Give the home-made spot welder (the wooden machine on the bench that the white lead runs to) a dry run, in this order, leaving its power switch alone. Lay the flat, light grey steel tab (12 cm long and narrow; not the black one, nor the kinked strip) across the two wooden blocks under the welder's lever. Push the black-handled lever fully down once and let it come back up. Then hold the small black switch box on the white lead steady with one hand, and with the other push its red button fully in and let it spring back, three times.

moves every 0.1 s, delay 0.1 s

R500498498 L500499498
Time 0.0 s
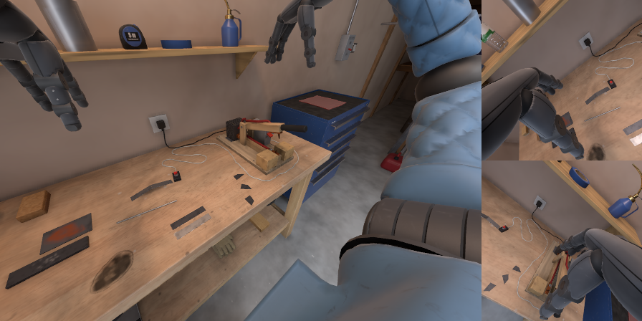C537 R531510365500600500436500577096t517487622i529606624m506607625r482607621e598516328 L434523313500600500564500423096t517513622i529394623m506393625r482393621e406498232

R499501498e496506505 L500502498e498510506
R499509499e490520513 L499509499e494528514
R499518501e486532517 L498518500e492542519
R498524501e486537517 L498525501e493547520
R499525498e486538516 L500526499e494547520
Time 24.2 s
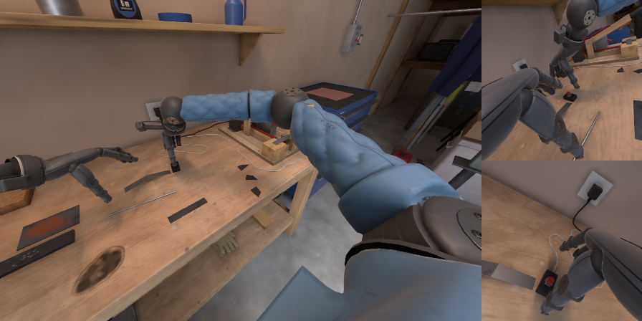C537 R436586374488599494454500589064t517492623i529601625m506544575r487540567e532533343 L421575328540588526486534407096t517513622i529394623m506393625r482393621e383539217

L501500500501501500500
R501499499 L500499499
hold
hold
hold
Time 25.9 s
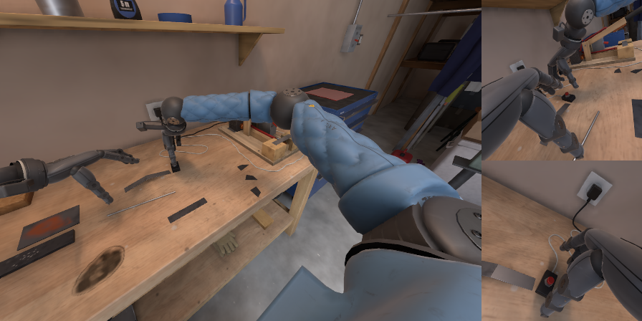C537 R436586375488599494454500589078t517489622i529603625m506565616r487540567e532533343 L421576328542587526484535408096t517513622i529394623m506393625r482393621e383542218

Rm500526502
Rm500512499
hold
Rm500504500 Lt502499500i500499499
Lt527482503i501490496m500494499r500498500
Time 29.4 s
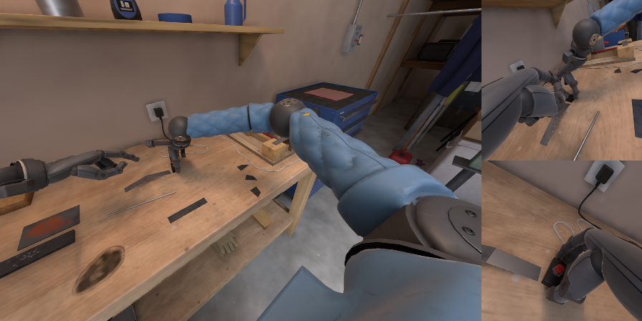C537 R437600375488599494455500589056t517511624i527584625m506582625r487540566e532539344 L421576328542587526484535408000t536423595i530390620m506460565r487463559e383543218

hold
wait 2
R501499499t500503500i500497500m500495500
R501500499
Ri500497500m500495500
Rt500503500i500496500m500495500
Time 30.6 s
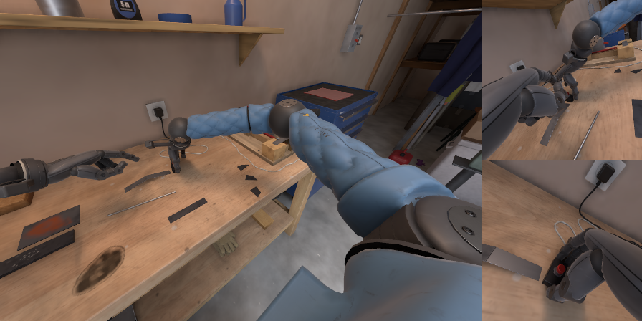C537 R437600375488599494455500589048t517512624i526577625m506577624r487540567e532539344 L421576328542587526484535408000t536423595i530390620m506460565r487463559e383543218

Ri500498499
Rt500506499i500497499m500498500r500500499
Rt501512499i500495499m500495499r500500497
Rt501515498i499492499m500494498
R501498499t501514499i499491499m500494499r500500497
Rt501514499m500494499r500500497 L502500500
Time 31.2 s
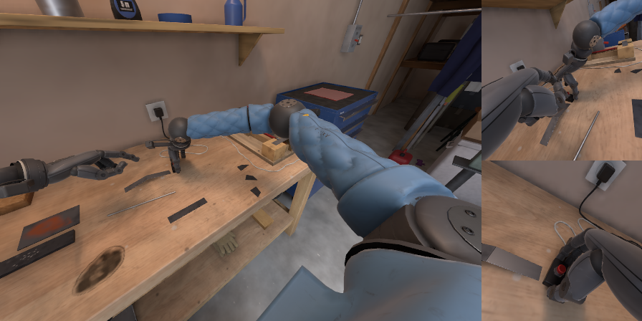C537 R437600375488599494455500589046t517513624i526575625m506575624r487540565e532539344 L421576328542587526484535408000t536423595i530390620m506460565r487463559e383543218

Rr500500497 L506507509498499501500
Rt501515498i499490498m500494498r500500497 L511515519496498501500e512498524
Rr500500497 L515520526495497502500e518499533
L516522530494496502500e523504537
Rm500494499r500501497 L516522530494497502500e527507538
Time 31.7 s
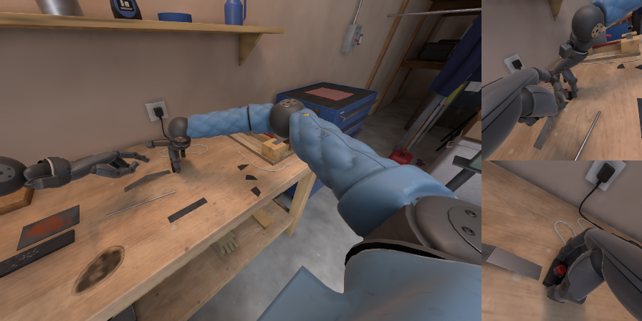C537 R437600375488599494455500589045t516513624i526574625m506574624r487540560e532539344 L424582336540589523486530406000t536422595i530390620m506460565r487463559e387542227

L515521529495497502500
L512517528497498501500
Rr500501499 L510513526498499501500
L507509522
L505506517
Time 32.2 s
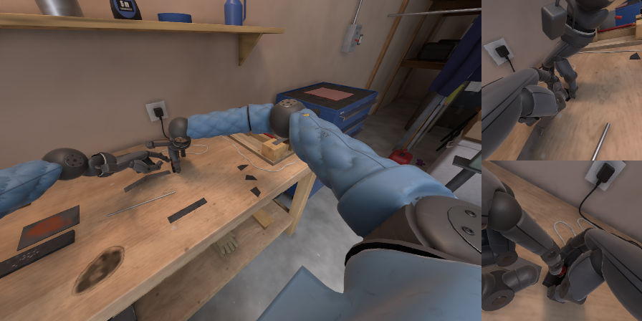C537 R437600375488599494455500589045t516513624i526574625m506574624r487541557e532539343 L431593352537591516489521403000t536423595i530390620m506460565r487463559e402547245

L503507509
L501507503
L500508500
L500508499
L501508498
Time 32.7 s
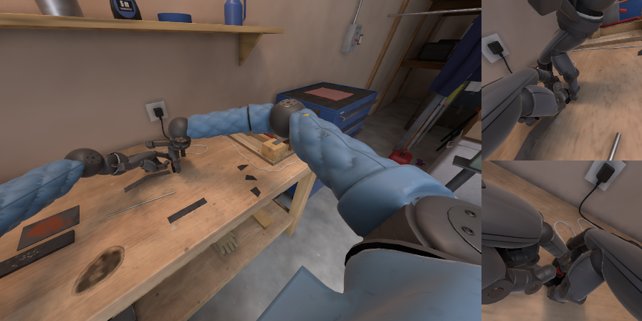C537 R437600375488599494455500589045t516513624i526574625m506574624r487542557e532539343 L432598358537592516489521403000t536423595i530390620m506460565r487463559e409552250

L501508497500499500500
L500509497
L500509497i500502501
L500508498
hold
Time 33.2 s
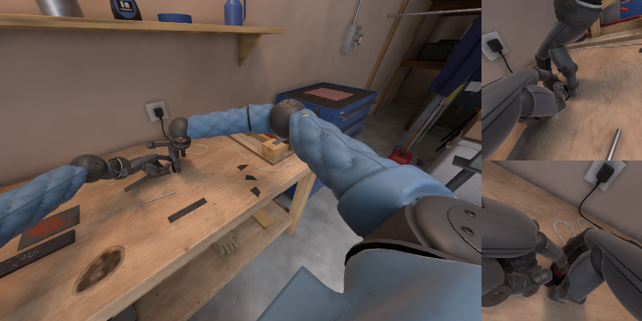C537 R437600375488599494455500589045t516513624i526574625m506575624r487542557e532539344 L432601358537591518490523403000t536423595i530387619m506460565r487463559e409554250

Li500504502
hold
L501505497i499505503
L501499497i499506503
L500492497
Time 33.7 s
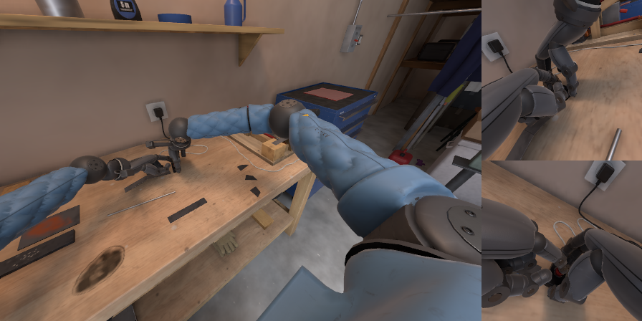C537 R437600375488599494455500589045t516513624i526574625m506575625r487542557e532539344 L432601359538591519490524403000t536423595i530387620m506460565r487463559e409555250

L501487498i499506502
L501485497e502487504
L501487497i500502500
Li500497499
L500504498
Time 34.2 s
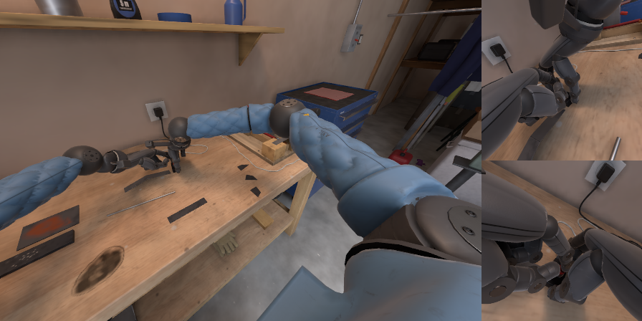C537 R437600374488599494455500589045t516513624i526574625m506575624r487542557e532539343 L432595358537592517490522403000t536423595i529394622m506460565r487463559e408549250

L500510498i500497499
L501513497
L501512498
L500511498
L501510498
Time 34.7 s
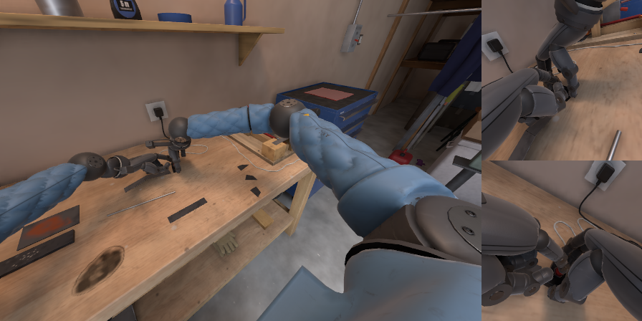C537 R437600375488599494455500589045t516513624i526574625m506575625r487542557e532539344 L432600358537591517490522403000t536423595i530389620m506460565r487463559e409553250

L500509497i500502501
L500506497i500503501
L501500498i500504502
L501492498i499505502
L501486498i499505502
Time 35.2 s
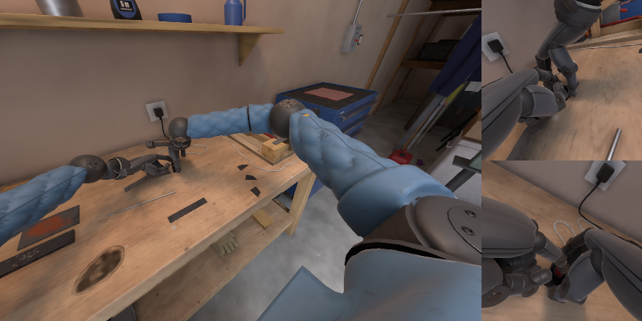C537 R437600375488599494455500589045t516513624i526574625m506575625r487542557e532539344 L432600358537591518490523403000t536423595i530388620m506460565r487463559e408554250

L501484498
L501487498i500501500
L500494497i500499499
L500504497i500498499
L500510498
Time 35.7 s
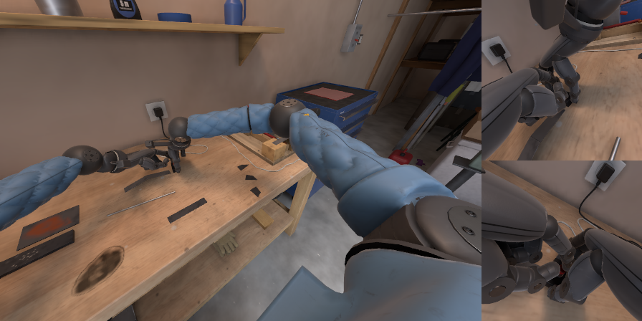C537 R437600374488599494455500589045t516513624i526574625m506575625r487542557e532539343 L432596358537592516490521403000t536423595i529392621m506460565r487463559e408550250

L501512498
L501511498
L500511497
L500510498i500501501
L500508498
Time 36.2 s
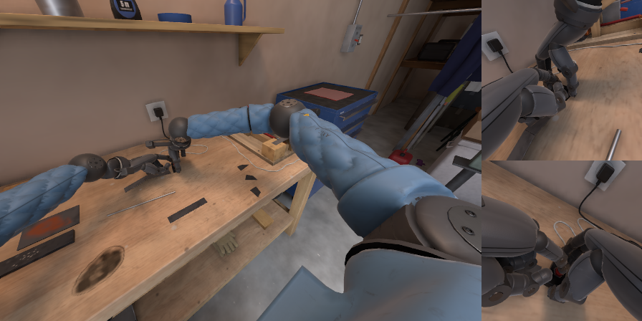C537 R437600375488599494455500589045t516513624i526574625m506575625r487542557e532539344 L432601358537591518490523403000t536423595i530388619m506460565r487463559e409554250

L501506498
L501500498i500504502
L501492498e504491504
L501486498i500504502e503487504
L501484497
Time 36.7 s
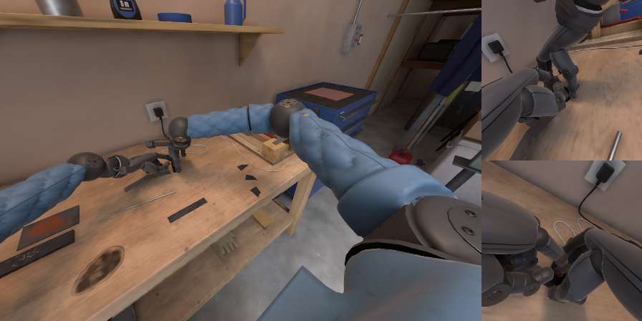C537 R437600375488599494455500589045t516513623i526574625m506575625r487542557e532539344 L432599358537591518490523403000t536423595i530390621m506460565r487463559e408553250

L501488497i500501500
Li500499499
hold
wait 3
L500498497
hold
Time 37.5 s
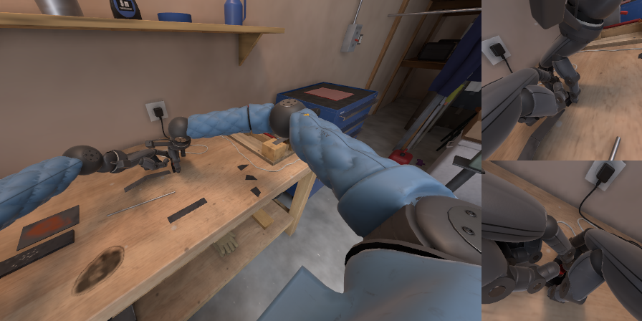C537 R437600374488599494455500589045t516513623i526574625m506575625r487542557e532539343 L432596358537592516490521403000t536423595i529390621m506460565r487463559e408549250

hold
hold
Rt502514499i499492499m500495499r500501500 L498494485
R500498499500500501500t501507500i500499500m500500499r500499504 L495489471
R500498498t501499500i501507500m500507500r500500507 L492483462
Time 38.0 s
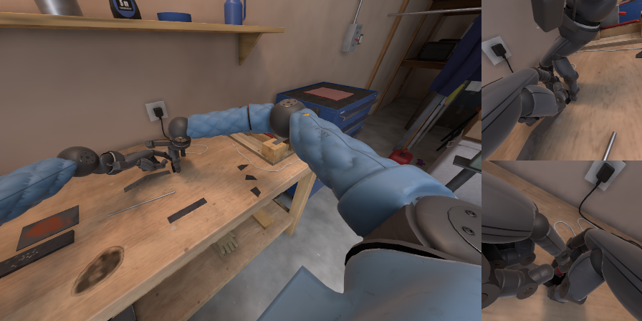C538 R437600374487599494455500589045t516513624i526575625m506575625r486542557e532539343 L431594354536592516490521403000t536423595i529390621m506460565r487463559e405548247

Rt501496500i501509500m500509500r500498509 L493479459e470478469
Ri501509500m500508500 L493473459e474474468
Ri500504500m500504500 L493468459
Rm500501500 L493466460
R501497499 L494467461
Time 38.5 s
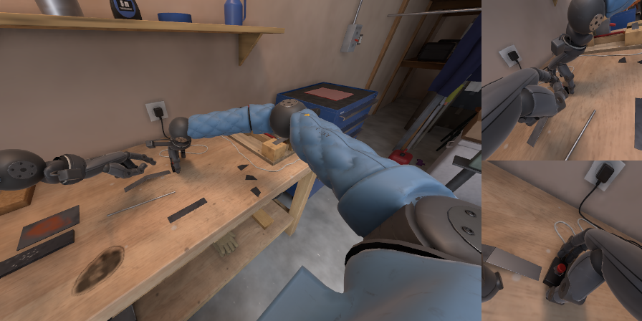C537 R437600375487599494455500589059t517509624i527585625m506585624r487540566e533539344 L427581333536592517491522403000t536423595i529390621m506460565r487463559e389534229

R501488499 L495473468
R501477498 L497481478
R502470497 L499489488
R506468494500500499500e503483499
R512467488e509481500
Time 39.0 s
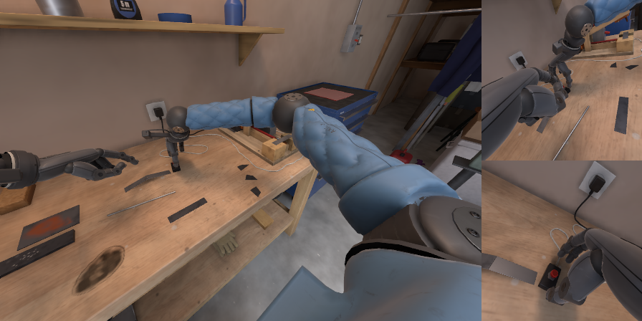C537 R438590374487599494455500589059t517509624i527584625m506584624r487540567e534536344 L425571321537592517490522403000t536423595i529390621m506460565r487463559e383527215

R517466483e516482500 Le501500504
R521467480
R521468479
R518475482
R513482487
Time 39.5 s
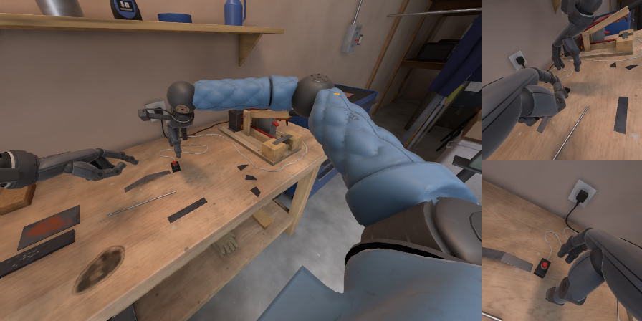C537 R447573365487599494455500589059t517509624i527584625m506584624r487540567e543526344 L425571321537592516490521403000t536423595i529390621m506460565r487463559e383527215

R507490493
R502496497
hold
hold
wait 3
L501499500
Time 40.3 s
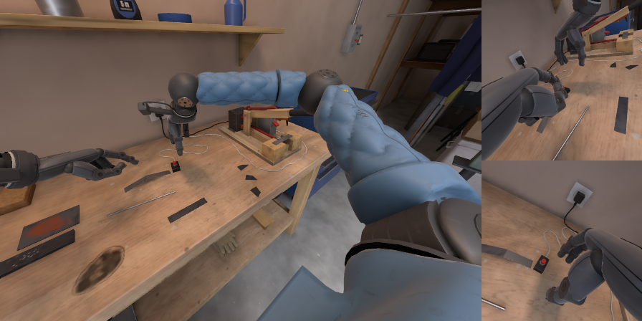C537 R450570363488599494455500589059t517509624i527584625m506584624r487540567e547524344 L425571321537592516490521403000t536423595i529390621m506460565r487463559e383527215

hold
hold
hold
hold
hold
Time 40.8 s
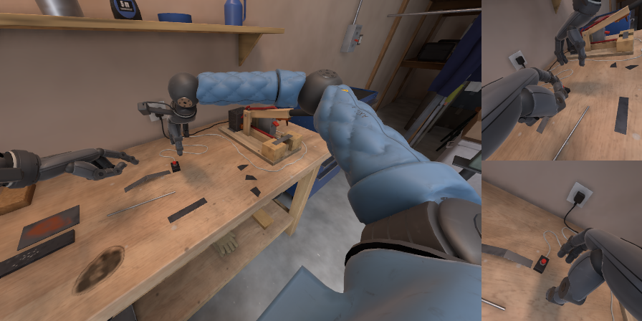C537 R450570363488599494455500589059t517509624i527584625m506584624r487540567e547524344 L425571321537592516490521403000t536423595i529390621m506460565r487463559e383527215

hold
hold
hold
hold
hold
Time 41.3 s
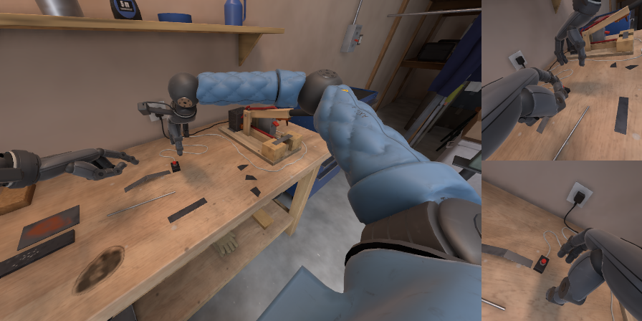C537 R450570363488599494455500589059t517509624i527584625m506584624r487540567e547524344 L425571321537592516490521403000t536423595i529390621m506460565r487463559e383527215

done
